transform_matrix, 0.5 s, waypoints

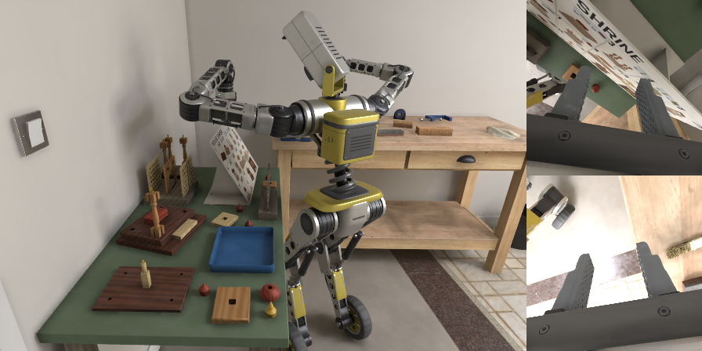R 369 -292 309, 0 0 -100, 85 -53 0, 46. L 371 291 308, 0 1 -100, 100 -2 0, 49. Base. Camera -929 794 633, 82 -43 -39, -46 -89 0
right matrix: 0.528 0.849 0.000 0.369 0.849 -0.528 -0.002 -0.292 -0.001 0.001 -1.000 0.309; gripper: 0.046
left matrix: 0.021 1.000 -0.001 0.371 1.000 -0.021 0.007 0.291 0.007 -0.001 -1.000 0.308; gripper: 0.049
base: 0.000 0.000 0.000

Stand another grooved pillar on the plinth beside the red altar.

right matrix: 0.528 0.849 0.000 0.369 0.849 -0.528 -0.001 -0.292 -0.001 0.001 -1.000 0.309
left matrix: 0.312 0.947 0.074 0.492 0.919 -0.320 0.231 0.442 0.242 -0.004 -0.970 0.276; gripper: 0.051
